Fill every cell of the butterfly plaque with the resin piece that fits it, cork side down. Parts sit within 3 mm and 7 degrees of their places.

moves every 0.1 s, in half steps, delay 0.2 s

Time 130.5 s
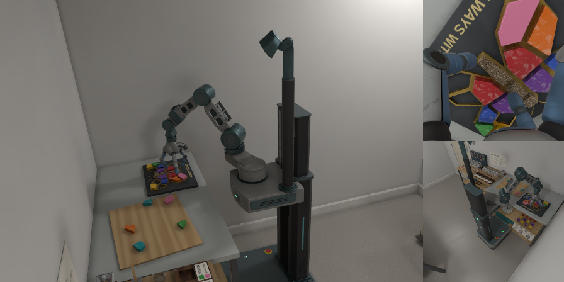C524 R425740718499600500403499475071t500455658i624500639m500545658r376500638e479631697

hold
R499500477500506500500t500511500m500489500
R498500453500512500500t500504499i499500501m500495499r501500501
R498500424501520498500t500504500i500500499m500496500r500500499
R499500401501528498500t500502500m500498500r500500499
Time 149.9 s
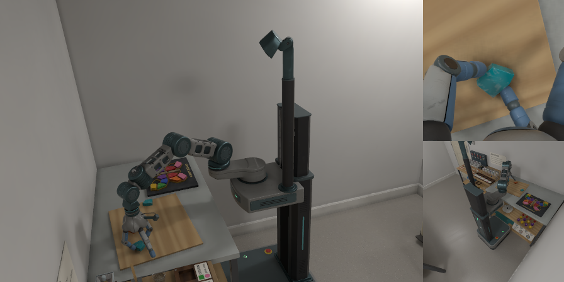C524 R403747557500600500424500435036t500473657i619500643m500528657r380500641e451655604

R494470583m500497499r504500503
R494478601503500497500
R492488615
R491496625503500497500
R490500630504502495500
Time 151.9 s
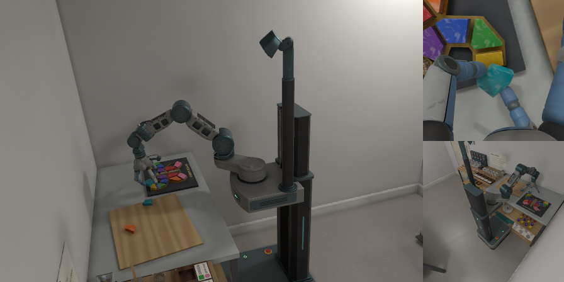C524 R393740682510599508424512436036t500473657i615500645m500528657r385500645e451642673

R491500628503502497500
R491500625504500498500
R491500612504500498500
R492502594504500498500
R494510564504500498500
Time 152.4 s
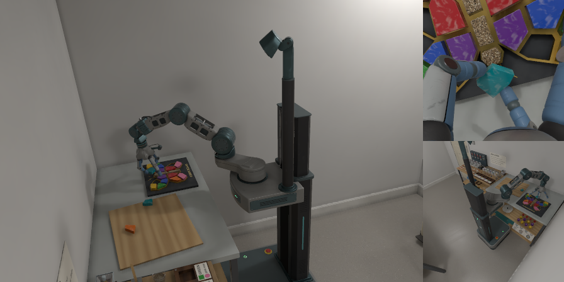C524 R391740715512599509424515437036t500473657i615500645m500528657r385500645e447652687

R496518541
R497516527
R497510521
R498504511
hold
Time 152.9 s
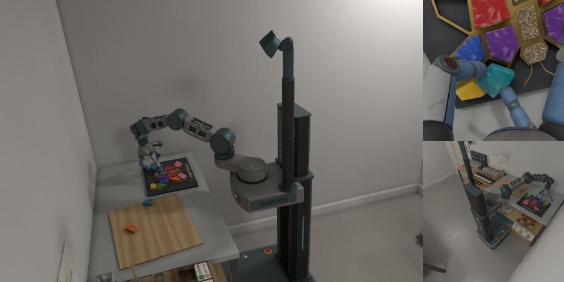C524 R390743727513599511424517438036t500473657i615500645m500528657r385500645e443660691

R498500499
hold
hold
R502506501
R502512504500502500500
R502514504
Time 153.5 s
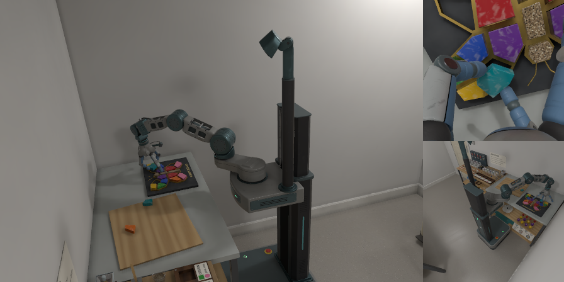C524 R390743728513599511424517438036t500473657i615500645m500528657r385500645e443661691

R502510501
R501510498
R500508500
R500506500
hold
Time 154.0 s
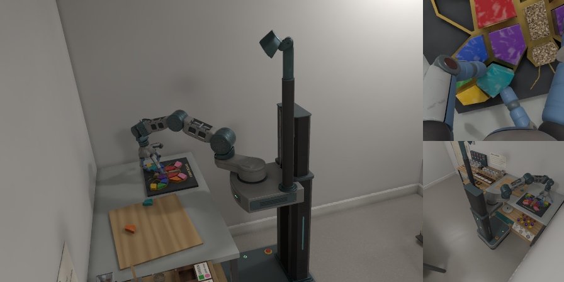C524 R390747728513599511423517438036t500473657i615500645m500528657r385500645e443662692

hold
hold
Rt500501500m500499500
Rt500501500m500501500
Rt500498500m500502500
Rt500497500
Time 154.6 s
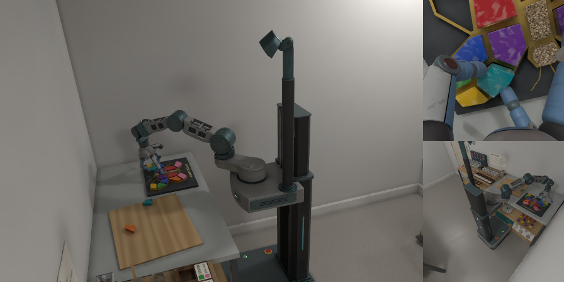C524 R390747728513599511423517438037t500473657i615500645m500529657r385500645e443662692

hold
hold
R500492500
R500478500
R500470503493500508500t500499500i502500499r498500499e529482525
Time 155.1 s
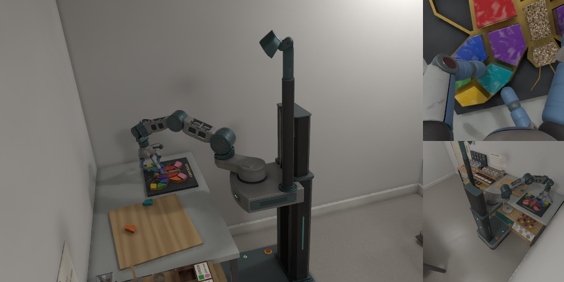C524 R390747728513599511423517438040t500471657i615500645m500530657r385500645e443662692

R502470504484500521500t500499500i505500496r495500496e566462558
R508476507480500525500i507500495m500501500r493500495
R506486500485500517500i506500495r494500495
Ri504500496
Rr498500498
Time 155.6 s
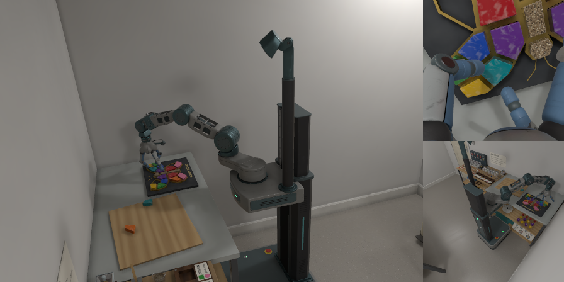C524 R390740729501600502422502437042t500469657i621500641m500530657r379500641e454654701

Ri501500499
Ri501500499
R500500497t500496500m500504500
R502500480500494500500
R504500456500486500500
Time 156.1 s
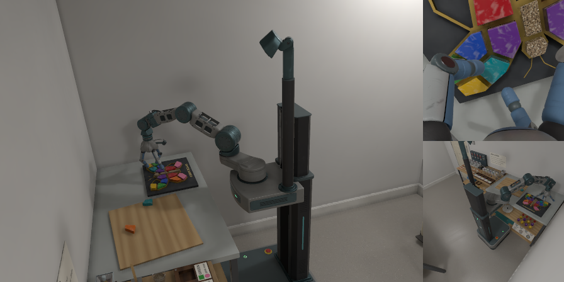C524 R390740728500600500422500437043t500469657i624500639m500531657r377500639e454654701

R505500425500476500500
R507500402500468500500
R508500385500462500500
R509500375498458499500
R510500370498456499500e511478445
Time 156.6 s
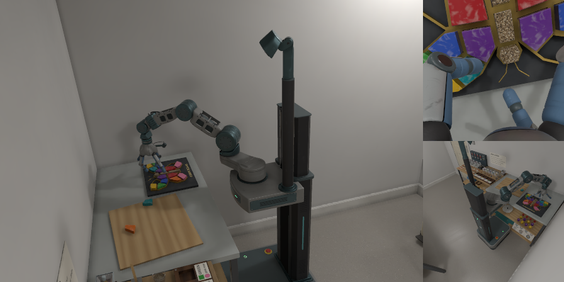C524 R391741711500600501436500423050t500465657i624500638m500535657r376500639e456646692

R512500369498456499500e508484446
R512500372500458500500
R509502369500458500500
R509502369500458500500
R509500372498458499500
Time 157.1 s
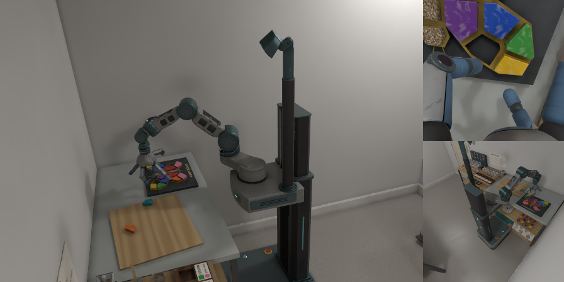C524 R395741677500600500471500404050t500465657i624500638m500535657r376500639e458641676

R510500386498462499500
R509502402500468500500
R506512430500476500500
R503524454498484499500
R501524474498492499500
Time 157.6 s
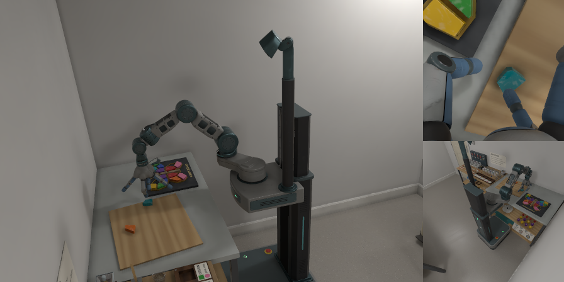C524 R397742645500600501506501400051t500465657i624500638m500535657r376500639e457640662

R500514484500496500500
R501504493
hold
hold
R502512501t500504500m500495500
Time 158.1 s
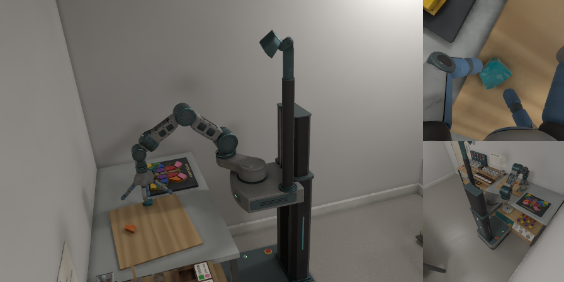C524 R398745641500600501510500401051t500465657i624500638m500535657r376500639e456642660

R502522501t500505500e499514504
R502522501t500505500m500495500
R500514500t500505500m500495500
R498508499t500505500m500495500
Rt500505500m500495500
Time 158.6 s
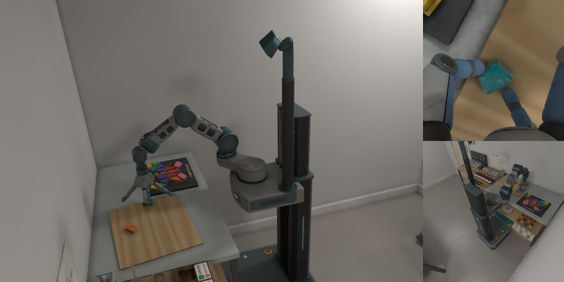C524 R398749642500600500510500401040t500471657i624500638m500530657r376500639e455644660

Rt500501499m500498499
R500498500t500501499i498500502m500496498r502500501
R500484500i497500503r503500503
R500470503500502500500t500503499i496500504m500495498r505500504
R502462513500512500500t500504499r506500505
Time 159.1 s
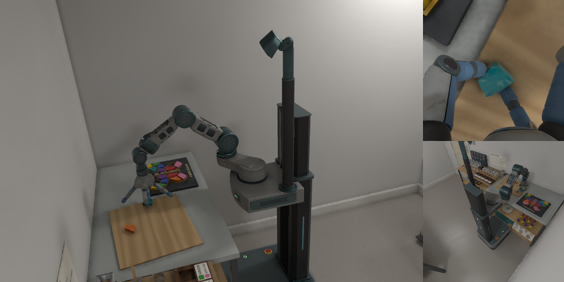C524 R398749642500600500510500401036t500472657i622500640m500527657r378500640e455644660

R502464525503528500500
R501470544506546500500i498500501r504500503
R502478555506558500500
R504488565507570498500t500503499i498500501
R504496571505576497500i496500503r501500501
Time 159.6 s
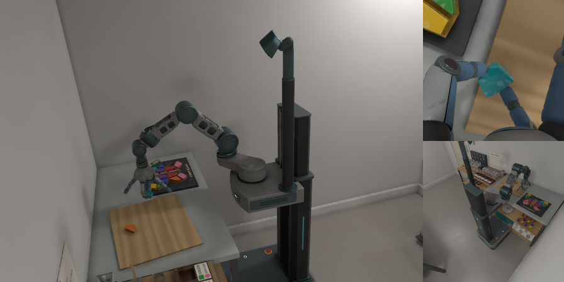C524 R398740650500600503480503402035t500473657i618500643m500528657r385500645e459640664

R502500574507578495500
R502500574507578495500
R502500574505578494500
R503500575505578494500
R503500575504578493500e488516540
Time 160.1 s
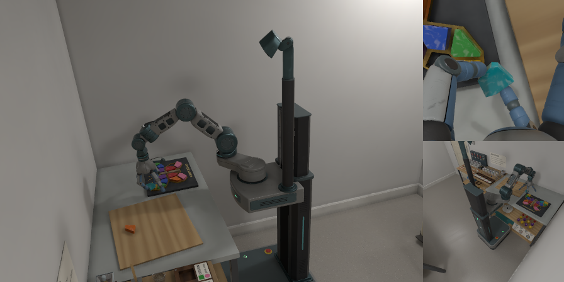C524 R399740669508600506421510440036t500473657i615500646m500528657r385500646e457640671

R503500572504576493500
R503500566502568494500
R501502554501558496500
R501510538500542497500
R502518525500526497500
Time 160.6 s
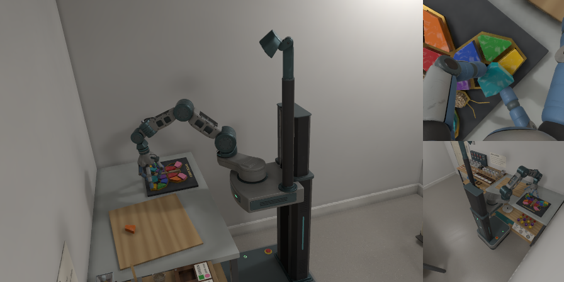C524 R399740687516599500401516500036t500473657i614500646m500528657r385500646e454644680

R501516514498514499500
R499510507500508500500
hold
hold
R500500500500500500500
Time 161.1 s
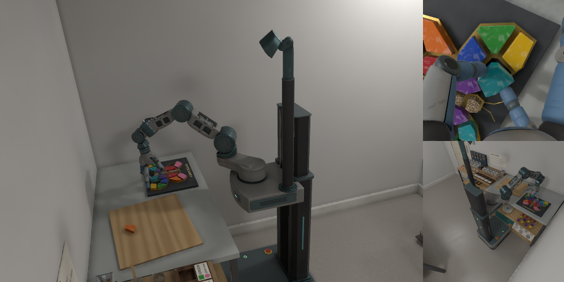C524 R400743691517598498403517515036t500473657i614500646m500528657r385500646e452646683

hold
R502502501
R503506500
R504512501500502500500
R502514501
R500512500
R500510500
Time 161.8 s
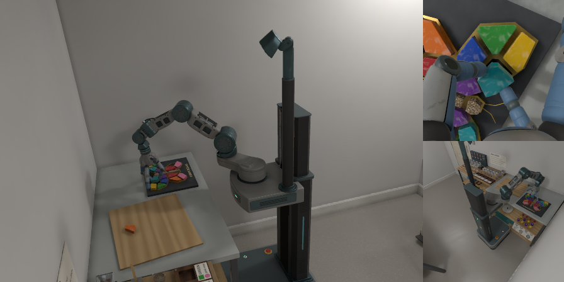C524 R400745691517598497403517516036t500473657i614500646m500528657r385500646e452646684

R500508500
hold
hold
hold
Rt500502499m500498499
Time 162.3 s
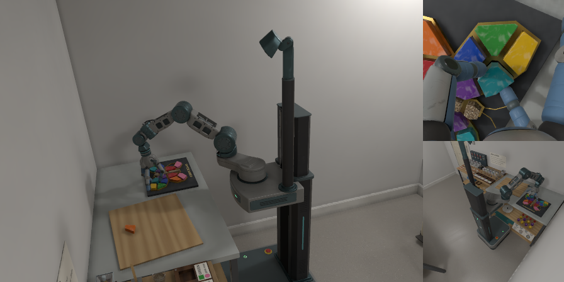C524 R400747691517598497403517516036t500473657i614500646m500528657r385500646e451647684

R500498500t500501500m500499500
R500496500t500498500m500502500
R500492500t500495500m500504500
R501480498m500504500
R501472496500498500500t500496500i503500498r497500498
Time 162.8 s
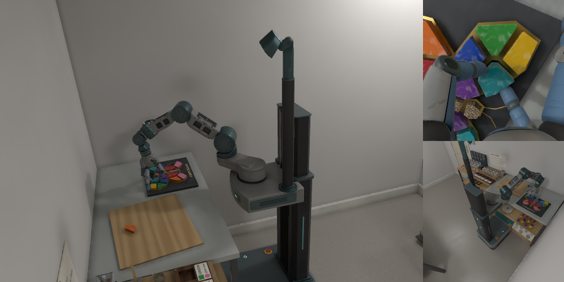C524 R400746691517598497403517516039t500472658i614500646m500529658r385500646e451647684

R497474476500490500500i506500495r494500495
R493484451500482503500t500499500i507500494r493500494
R488494420500470503500i506500495r494500495
R485496399500460506500
R484500382500454506500i503500498r498500498
